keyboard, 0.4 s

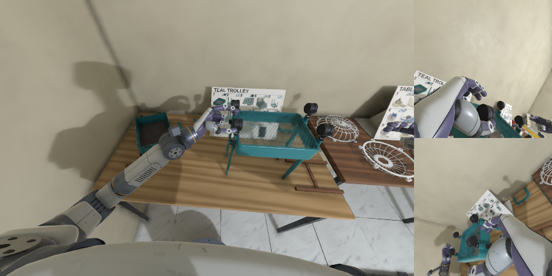R 553 278 253, -100 0 8, 8 34 94, 79, tips 15 0 124, 24 93 125, 6 94 126, -10 40 66, -22 39 60. L 90 315 348, 99 6 -8, -10 41 -91, 50, tips 15 -14 124, 24 -79 125, 6 -79 125, -10 -40 65, -22 -40 58. Base. Head 5 49. Camera 679, 0 76 65, 100 0 0

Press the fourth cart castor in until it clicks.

L> a2 r20 ring 0 0 1 little 1 1 1
